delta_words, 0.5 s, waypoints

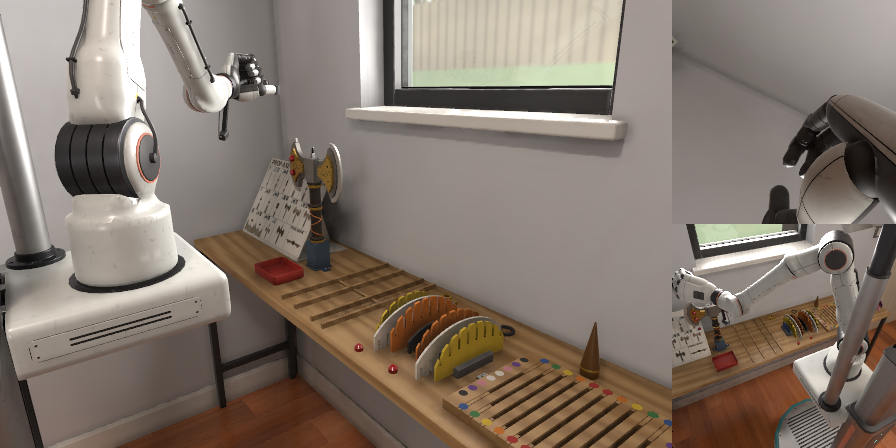R -179 16 1439, 81 1 59, -57 -26 78, 13, tips 25 42 155, 25 92 157, 9 62 105, -14 57 94, -30 56 85. Base. Camera 555, -1 29 96, 100 4 0

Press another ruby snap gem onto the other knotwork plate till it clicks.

R right 37 down 97 near 103 tipaway 18 cw 21 tipleft 17 close 1t500500499i500499500m500500499r500501499l500500500 B500500500
